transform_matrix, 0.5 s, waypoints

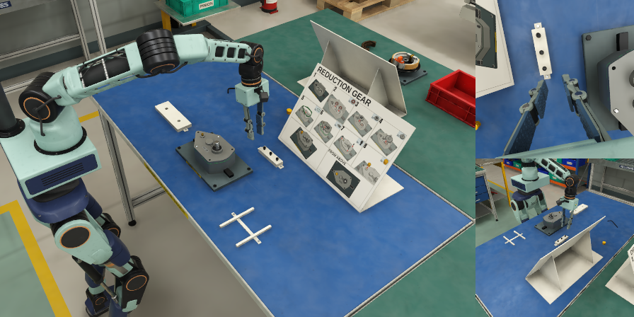R 605 -190 88, 0 -13 -99, -99 -11 1, 30. Base. Camera -128 -1152 1057, 42 61 -67, 82 -57 -1
matrix: 0.109 -0.994 0.004 0.605 -0.985 -0.108 -0.132 -0.190 0.131 0.010 -0.991 0.088; gripper: 0.030
base: 0.000 0.000 0.000

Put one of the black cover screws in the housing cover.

matrix: 0.133 -0.991 0.006 0.627 -0.991 -0.133 0.000 -0.215 0.000 -0.006 -1.000 0.067
